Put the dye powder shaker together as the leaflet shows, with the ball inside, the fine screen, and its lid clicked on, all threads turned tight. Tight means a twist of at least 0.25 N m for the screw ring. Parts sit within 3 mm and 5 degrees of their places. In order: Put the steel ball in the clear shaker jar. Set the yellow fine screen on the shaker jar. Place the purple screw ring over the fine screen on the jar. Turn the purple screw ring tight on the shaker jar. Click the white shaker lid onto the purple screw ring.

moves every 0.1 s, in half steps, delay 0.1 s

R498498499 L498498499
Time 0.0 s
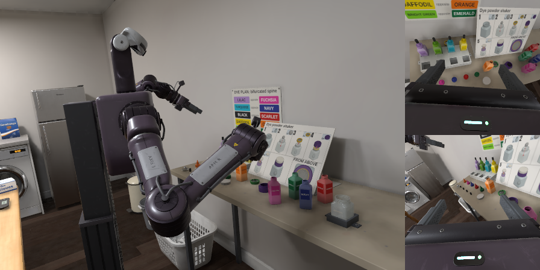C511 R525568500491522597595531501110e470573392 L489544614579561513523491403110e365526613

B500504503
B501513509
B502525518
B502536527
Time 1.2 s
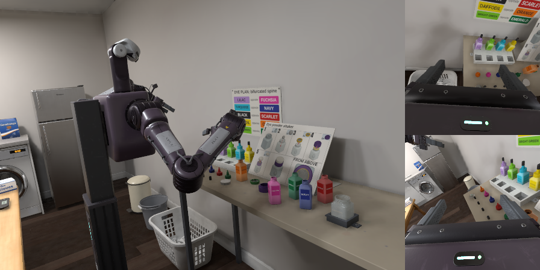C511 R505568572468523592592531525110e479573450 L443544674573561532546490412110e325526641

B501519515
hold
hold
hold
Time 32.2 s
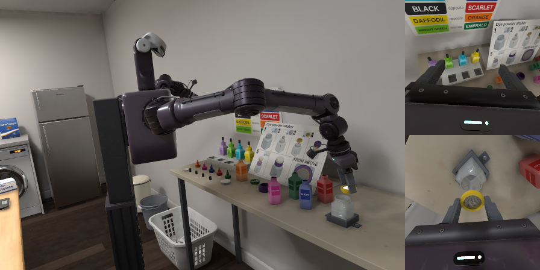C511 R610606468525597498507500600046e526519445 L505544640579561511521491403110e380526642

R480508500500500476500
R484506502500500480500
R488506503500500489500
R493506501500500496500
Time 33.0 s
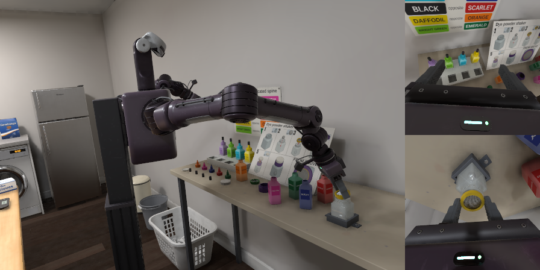C511 R606609469541591497507500600046e518521431 L505544640579561511521491403110e380526642

R492498499
R494498499
R496500498500500504500
R498504499500500509500
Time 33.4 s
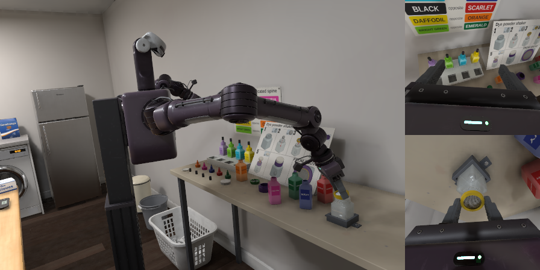C511 R605609468541591497507500600046e518521431 L505544640579561511521491403110e380526642

R500504500501500512500
R498504499500500515500
R498504499501500518500
R500504500502500521500e526492545
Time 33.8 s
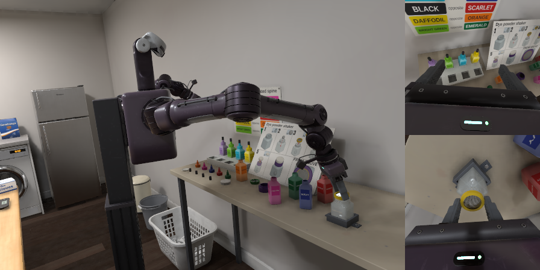C511 R605611468531595498507500600046e521521435 L505544640579561511521491403110e380526642

R500504500502500521500
R500502500502500516500
R498502499500500509500
hold
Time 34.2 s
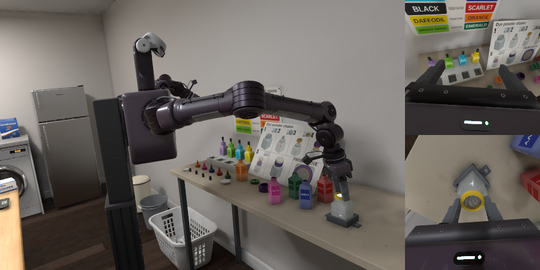C511 R606611469518598499507500600046e526520444 L505544641579561511521491403110e380526642

R496500498
hold
R498500499500500500524
R498500499
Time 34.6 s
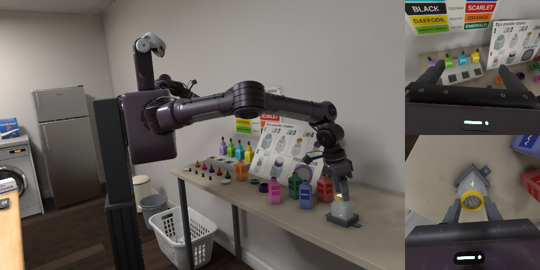C511 R605611468518598499507500600046e526521444 L505544640579561511521491403110e380526642

hold
hold
hold
hold
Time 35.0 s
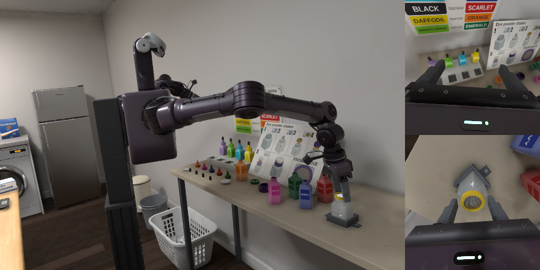C511 R605612468517598498507500600068e526521445 L505544640579561511521491403110e380526642

R497494501500498500510
R494472504500494500500
R489448515499486502500
R471438544496466505500
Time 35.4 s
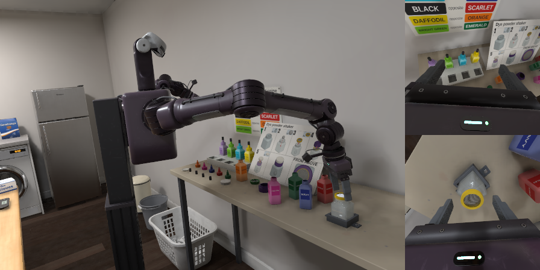C511 R605608469517598499504500600080e526520444 L505544640579561511521491403110e380526642

R450442576491446505500
R439456595491436505500
R436470603491432505500e505466528
R433482604490430507500e509468539
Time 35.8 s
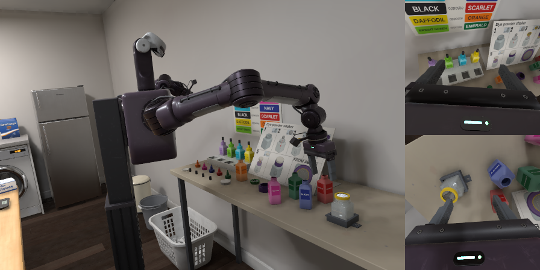C511 R594597486514599500463505593080e525512445 L505544640579561511521491403110e380526642

R433490604492430507500e511476544
R433498606495432506500e512484547
R433500604495432506500e513486554
R432508601495432506500e514490561
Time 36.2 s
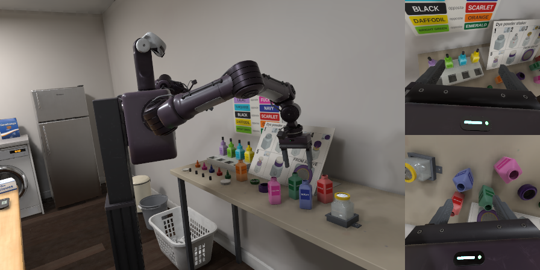C511 R580596510510600500421508561080e527507454 L505544641579561511521491403110e380526642

R437518596495432506500e514494566
R441532592498430505500e514504570
R446546585498430505500e514512572
R451562574498432505500e514522572
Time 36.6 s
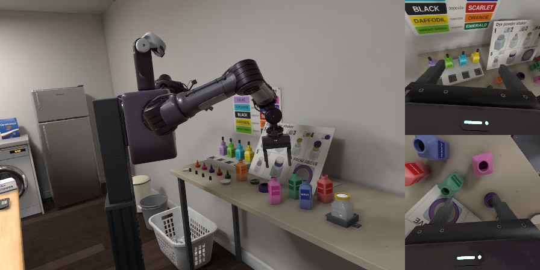C511 R567601531505600500401505511080e530505467 L505544641579561511521491403110e380526642

R457570566499436506500e511528569
R464572552500444504500
R472562538501456503500
R480544524499470502500
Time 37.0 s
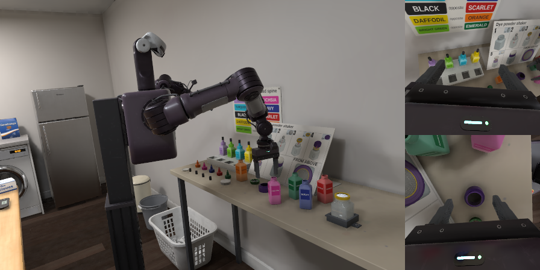C511 R558616545501600500406501466080e532511482 L505544641579561511521491403110e380526642

R489526515500480500500
R493510506502490501500
R498502499
hold
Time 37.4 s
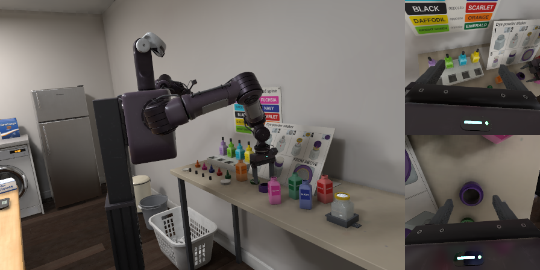C511 R556621548500600500411500454080e532514487 L505544641579561511521491403110e380526642

hold
R499514497
R499532497
R499538497
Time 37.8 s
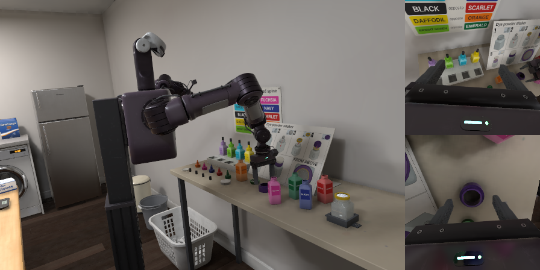C511 R556624548500600500411500454080e533515488 L505544641579561511521491403110e380526642

R501536498
R501528498
R499518497
hold
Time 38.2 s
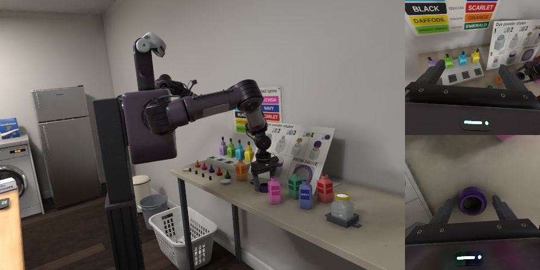C511 R557631548500600500411500454080e533520489 L505544641579561511521491403110e380526642

hold
R499498497500500500460
R499500497500500500460
R498500499500500500460
hold
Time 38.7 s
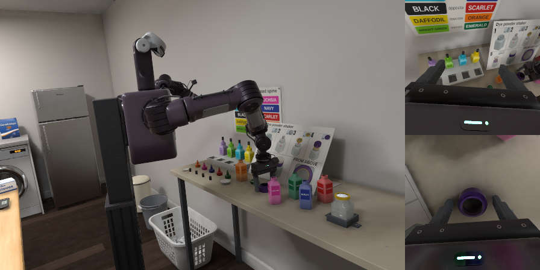C511 R557632548500600500411500454080e533521490 L505544641579561511521491403110e380526642

hold
R499498497501500498460
R499498497501500498460
R499498497500500500490
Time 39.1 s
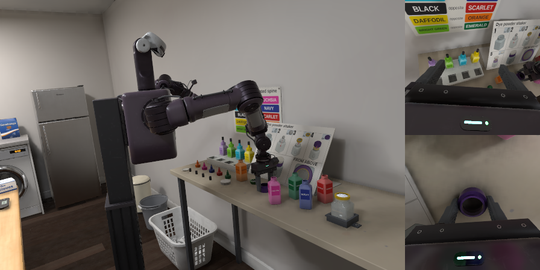C511 R557632548500600500411500454056e533521490 L505544641579561511521491403110e380526642

R499498497500500500490
R499498497500500500490
hold
hold
hold
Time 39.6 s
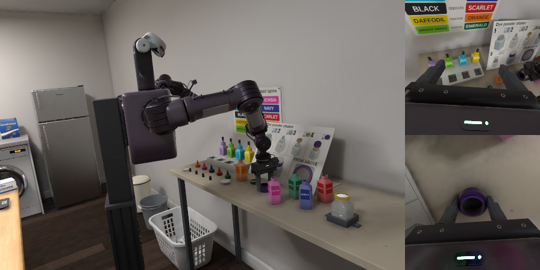C511 R557632548500600500411500454056e533521490 L505544641579561511521491403110e380526642

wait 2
R500470496500494500500
R503440488500484500500
R515414467500466500500
R527402444500448500500e490438449
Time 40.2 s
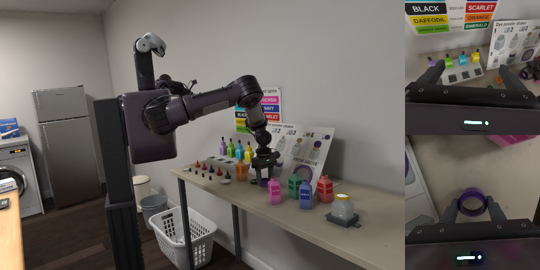C511 R558623547500600500416500446056e533517488 L505544641579561511521491403110e380526642

R536400431500436500500e487444437
R542408422500430500500e487458437
R546424413499428502500e486470439
R551440407499428502500e485478445
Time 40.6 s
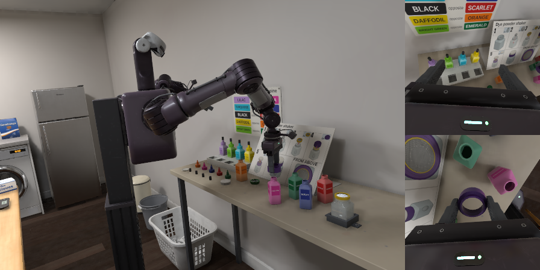C511 R566602532500600500451501413056e530504474 L505544640579561511521491403110e380526642

R556462400500428500500e487490450
R559478393500426500500e490500454
R560490387498426499500e495510458
R563498386499428497500e498514466
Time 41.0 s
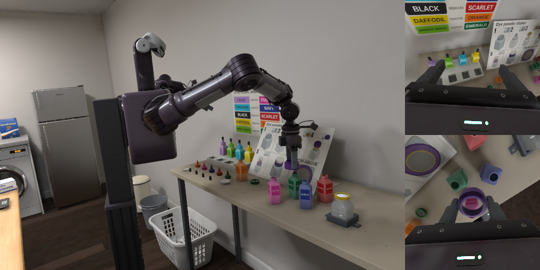C511 R579595509499600500504500400056e527501461 L505544641579561511521491403110e380526642

R562506387500428500500e501522474
R561508389500428500500e506530483
R556514396498432499500e510532493
R551520407499438497500e514534504
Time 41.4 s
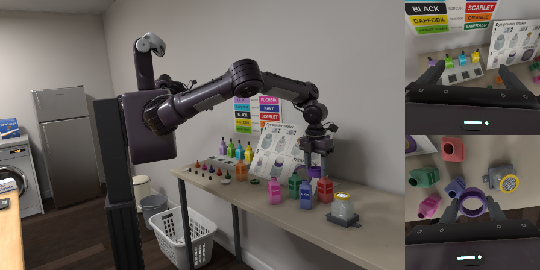C511 R593596485500600500554501416056e527506455 L505544640579561511521491403110e380526642

R540520426501450498500e514534508
R527518444500462500500e512532512
R517512462498472499500
R512508474498482499500
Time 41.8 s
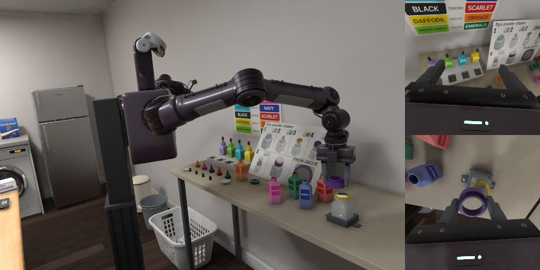C511 R601601470500600500579501439056e529512455 L505544640579561511521491403110e380526642

R507504484500488500500
R504504491500492500500e505514509
R501504492501496498500e505514504
R499502493500498500500e504510506
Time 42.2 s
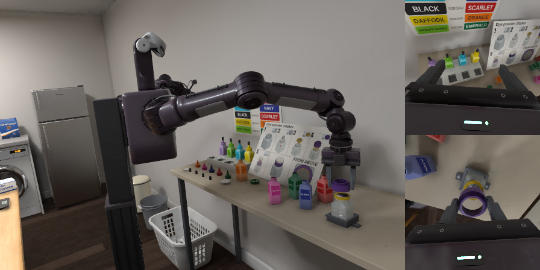C511 R603602467500600500584500446056e530515457 L505544640579561511521491403110e380526642

R497500497500498500500
hold
hold
hold
R501504503
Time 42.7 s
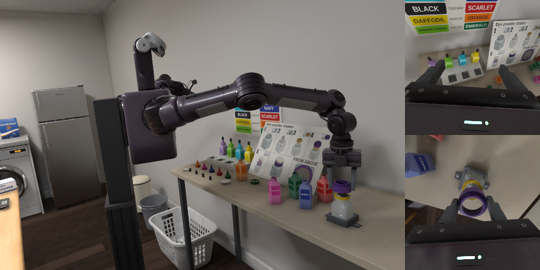C511 R603603466500600500585500447056e530516456 L505544640579561511521491403110e380526642

R504510506
R503512508
R503510508
R501510507
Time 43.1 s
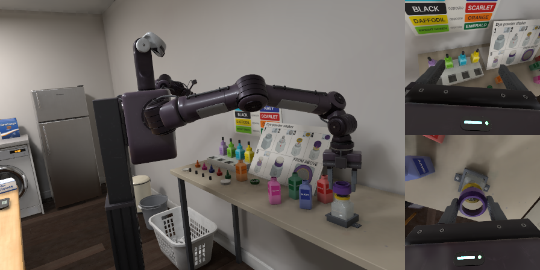C511 R604605467500600500585500447056e531517459 L505544640579561511521491403110e380526642

R500510504
R499508502
R498506499
R496506498500508500500
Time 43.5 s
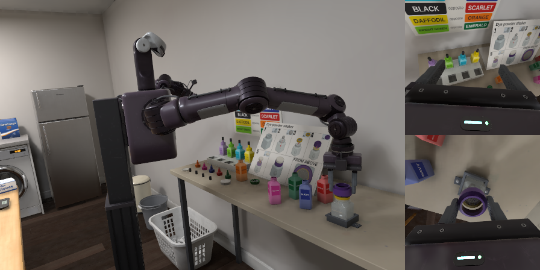C511 R605607469500600500585500447056e532519460 L505544640579561511521491403110e380526642

R496506498500518500500
R496506498500530500500
R496504498500540500500
R498502499500548500500
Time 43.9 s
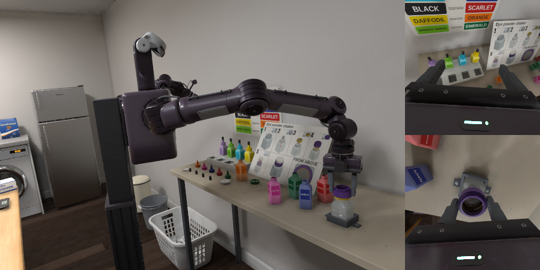C511 R605609469500600500577500436056e532521460 L505544640579561511521491403110e380526642

R496502498500552500500
R496502500501554498500
R496502500500556500500
R496504498500558500500
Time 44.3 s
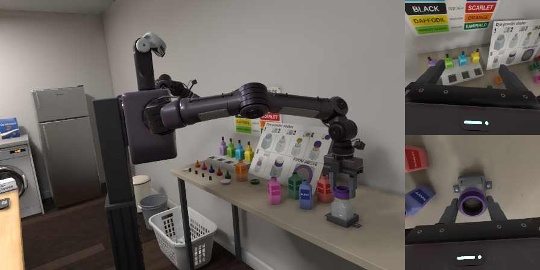C511 R605609469500600500547500412056e532523460 L505544641579561511521491403110e380526642

R496504500500562500500
R496502498500568500500
R496502498500572500500
R496502500500580500500e503508508
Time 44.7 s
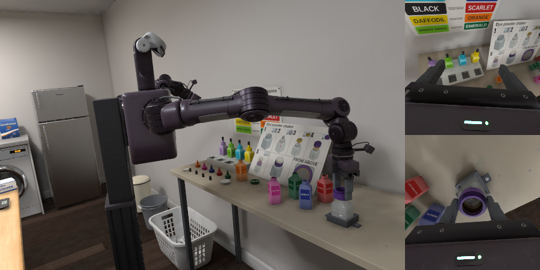C511 R605610469500600500501500400056e533526461 L505544640579561511521491403110e380526642

R496504500500588500500
R496502498500592500500e504502506
R496500498500596500500
R496498498500598500500e505500504
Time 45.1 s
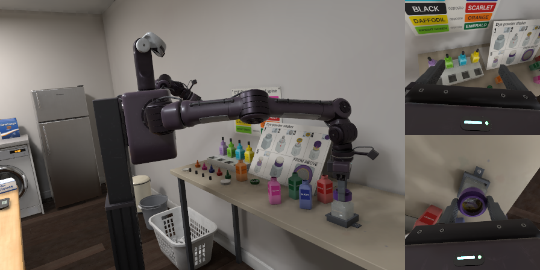C511 R605611469500600500440500420056e533527461 L505544640579561511521491403110e380526642

R497498501500598500500
R497498501500598500500e502498505
R497498501501598498500 Le504502506
R496498500501598498500
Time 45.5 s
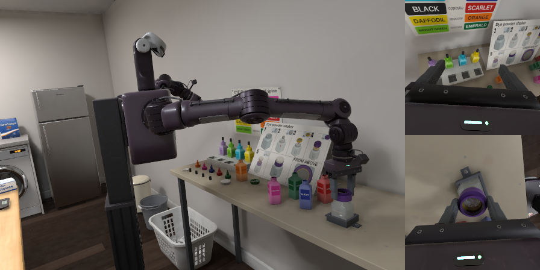C511 R605612469499600500402499481056e533527461 L505544640579561511521491403110e380527643

R496500498500598500500e505506509
R496502498500598500500
R498498499500598500500e503502508
R496498498500598500500 Le505498504
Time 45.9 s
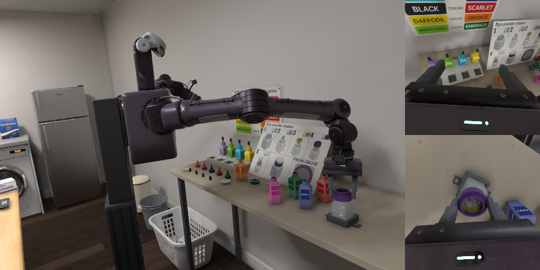C511 R605612469500600500415500553056e533527461 L505544640579561511521491403110e380526642

R496498500500598500500
R496498498500598500500e504502506
R496500498500598500500
R496498500500598500500e501500507
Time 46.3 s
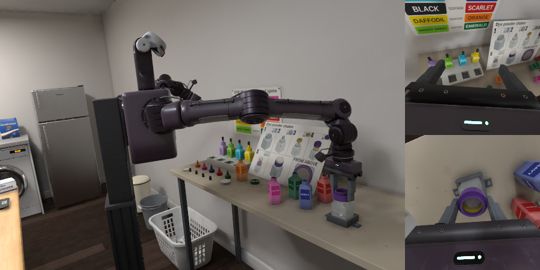C511 R605612469500600500473500596056e533527461 L505544640579561511521491403110e380526642

R496498500500598500500
R496498500501598498500
R496500500501592498500
R496498498502558501500
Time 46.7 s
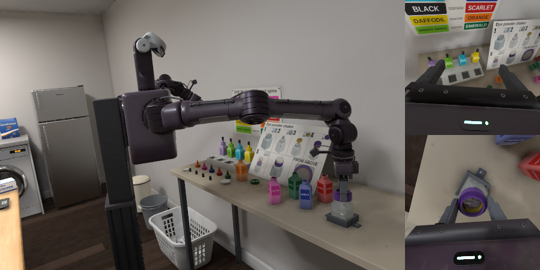C511 R605612469500600500545500589056e533528461 L505544640579561511521491403110e380526642

hold
R496498500
hold
R496498500501500498500
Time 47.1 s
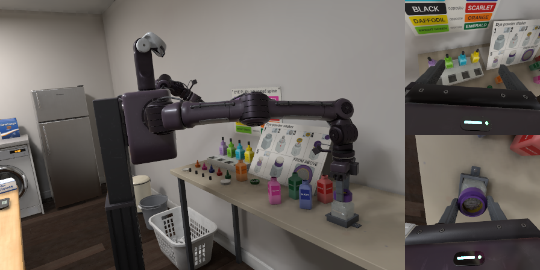C511 R605612468499600500567500575056e533529462 L505544640579561511521491403110e380526642

R496498500500500500512
hold
hold
hold
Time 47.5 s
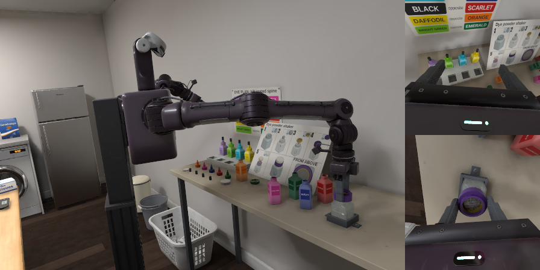C511 R605612469499600500566501575056e533529462 L505544640579561511521491403110e380526642

hold
hold
R496498498501494498500
R496498498501454498500
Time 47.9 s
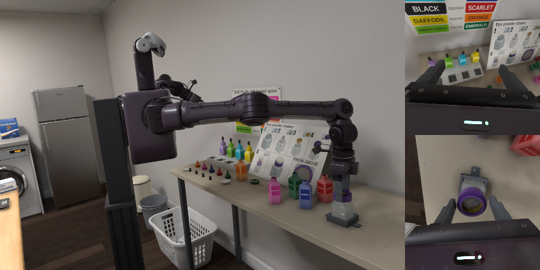C511 R605612469499600500566500575068e533529462 L505544640579561511521491403110e380526642

R495498498500412500500e498482504
R494500499500394500500
R496498500500392500500
R496498498500392500500
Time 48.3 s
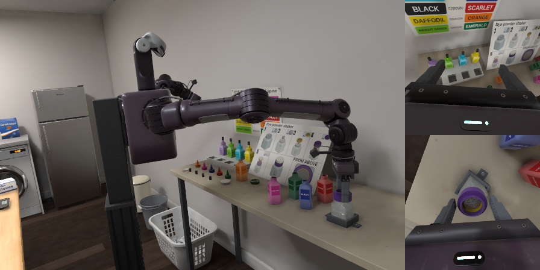C511 R605612469500600500518500598068e533526460 L505544640579561511521491403110e380526642

R497498501500390500500
R496500498500390500500
R496498498500390500500
R496498498500390500500e503500503
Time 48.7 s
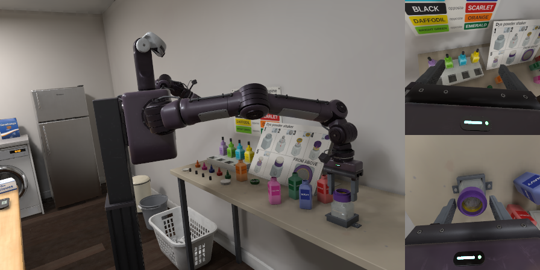C511 R605612469500600500439500579068e533523461 L505544640579561511521491403110e380526642

R496498500501390498500
R496500498500390500500e503506503
R498498499500390500500
R498500499500392500500e504508506
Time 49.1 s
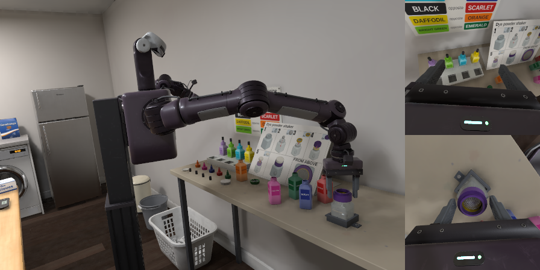C511 R605611469500600500400500508068e532522460 L505544640579561511521491403110e380526642

R498498499500390500500
R495500498500390500500e501504507
R496498500501390498500e500506500
R496500498500390500500
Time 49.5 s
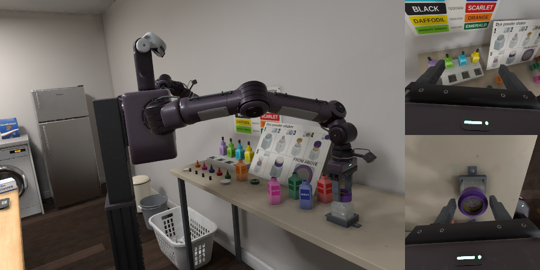C511 R605612469500600500427500432068e532522461 L505544640579561511521491403110e380526642

R497498497500390500500e503506508
R498496499500390500500
R496500498500392500500e502506505
R497498501500390500500
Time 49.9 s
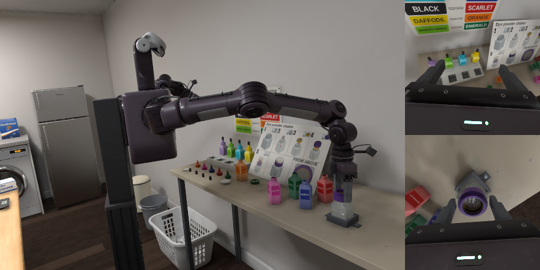C511 R605612468500600500502500400068e532522461 L505544640579561511521491403110e380526642

R496500498500390500500e502506505
R498498499500390500500e504510506
R495500498502398501500
R496498498502436501500e503504503
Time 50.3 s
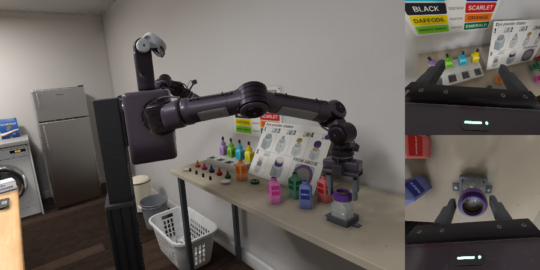C511 R605612469500600500575500434068e532522460 L505544640579561511521491403110e380526642

R496498498500478500500
hold
R498498499500500500480
hold
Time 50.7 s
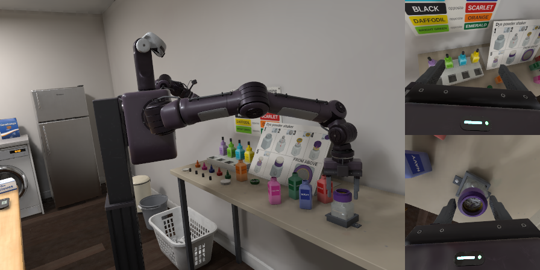C511 R605612469500600500591500458068e532522460 L505544640579561511521491403110e380526642

R496498500
hold
hold
hold
